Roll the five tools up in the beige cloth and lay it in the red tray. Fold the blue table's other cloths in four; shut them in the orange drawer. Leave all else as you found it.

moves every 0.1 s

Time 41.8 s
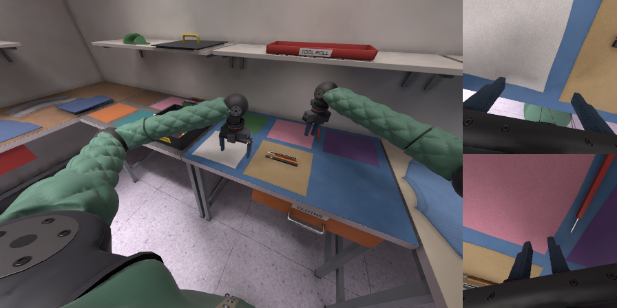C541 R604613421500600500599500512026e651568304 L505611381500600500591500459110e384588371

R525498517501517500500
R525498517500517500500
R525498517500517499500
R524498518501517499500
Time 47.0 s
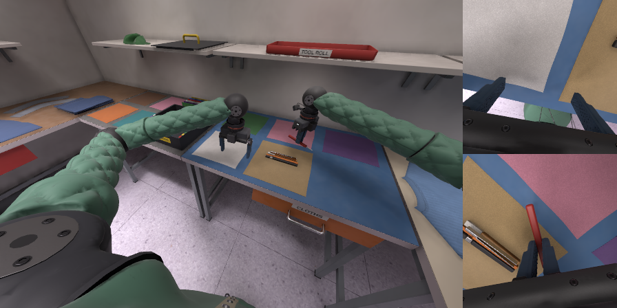C541 R582612402500600500583500555010e655570300 L505611381500600500591500459110e384588371

R475498479500484500500
R475498479500483500500
R475498479500483500500
R475498479500483500500
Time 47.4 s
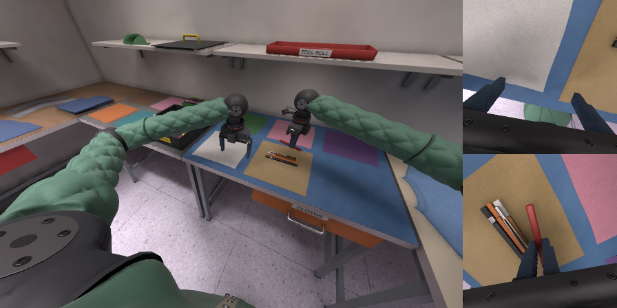C541 R571612394501600501568499574010e654571300 L505611381500600500591500459110e384588371

R474499479499483501500e495501505
R476501479499484501500
R478503481500485500500
R485512487500490500500
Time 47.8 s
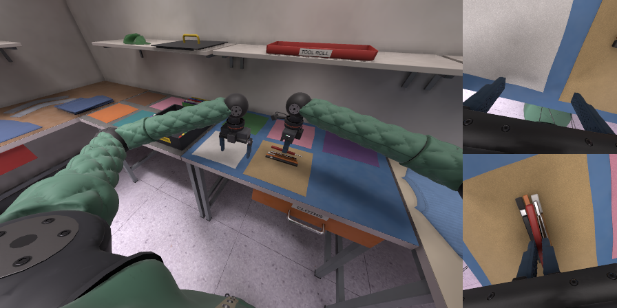C541 R561613386500600500548500588010e653571301 L505611381500600500591500459110e384588371

R492520493
R497521497
R500514499
R500507499
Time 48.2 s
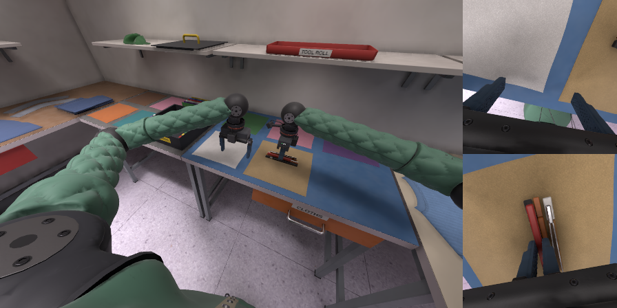C541 R559621384500600500545500589010e653575301 L505611381500600500591500459110e384588371

hold
hold
hold
R501499499500499500510
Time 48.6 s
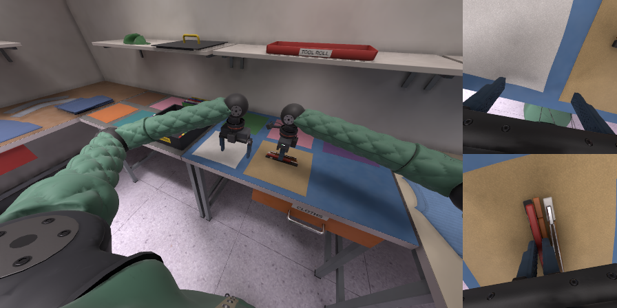C541 R559622384500600500545500589010e653576301 L505611381500600500591500459110e384588371

R501499499500499500506
hold
R500498499
hold
hold
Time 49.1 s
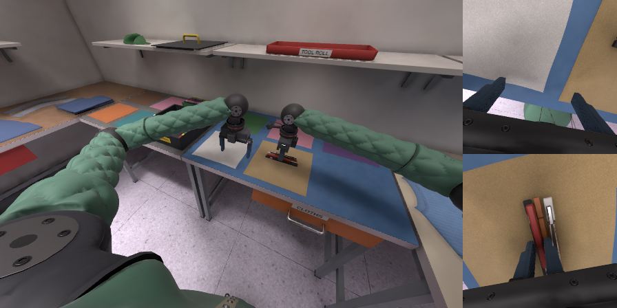C541 R559622384500600500545500590016e652576301 L505611381500600500591500459110e384588371

hold
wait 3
R500491499500500500503 L504498501500504500496e505498503
R501483499500500500507 L509498505500508500490e507494506
R505478501 L513498508500512500500e510488509
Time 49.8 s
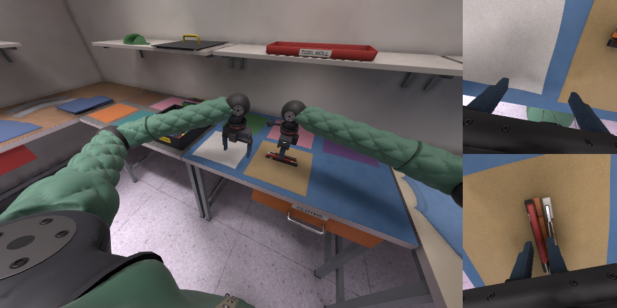C541 R559618385500600500544500590023e653574301 L507611382500600500588500452100e385587372

R510479503501500500503 L515499510500515500493e513484511
R518485507 L517498512500517500500e516489511
R526493510500500500503 L517498512501517500493
R530499513 L518498511501517500500
